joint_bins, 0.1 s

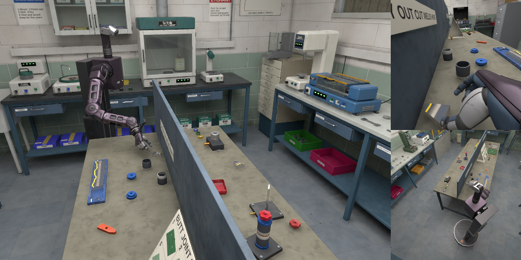R joints 11 48 -21 82 -2 -49 129, 536 -451 57, 68 10 -72, 15 -99 0, 28, tips 12 12 104, 13 67 105, 5 37 63, -8 34 56, -17 33 50. Torso joints 784. Base. Camera 1192 -1798 812, -24 89 -40, 97 26 -1

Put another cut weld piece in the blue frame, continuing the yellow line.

128 127 128 126 127 129 128 88 128 128 128 128 128 128 128 128 128 128 128 128 128 128 128 128 128 128 128
